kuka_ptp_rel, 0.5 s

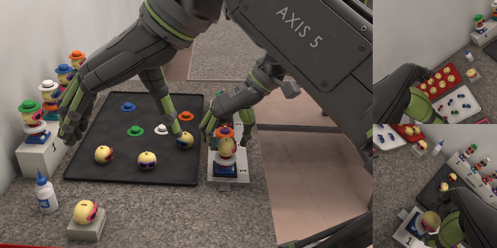R joints 89 12 -107 126 43 -90 112, 356 31 91, 1 0 -100, 99 13 1, 53, tips 15 12 124, 24 81 125, 6 81 125, -10 42 59, -22 41 53. L joints 87 64 -60 109 72 -88 40, 498 309 302, 0 0 -100, -100 0 0, 96, tips 15 12 123, 21 -106 124, 4 -106 125, -13 -107 122, -28 -104 102. Torso joints 410. Base. Camera 398 653 530, 7 -84 -54, -100 -8 0

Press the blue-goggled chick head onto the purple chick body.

R: PTP_REL {A1 2.66, A2 4.90, A3 2.64, A4 -2.87, A5 6.47, A6 -3.30, A7 3.90}
R: GRIP(52.7)
R: SET_thumb({thumb_x -0.1, thumb_y 1.2, thumb_z 0.0})
R: SET_middle({middle_x 0.5, middle_y -1.3, middle_z 0.0})
R: SET_ring({ring_x 0.1, ring_y 0.0, ring_z 3.3})
R: SET_little({little_x 0.8, little_y -1.6, little_z 3.7})
L: PTP_REL {A1 0.53, A2 -0.08, A3 -0.34, A4 -0.19, A5 0.21, A6 -0.08, A7 -0.04}
SET_torso({t1 -1.8})
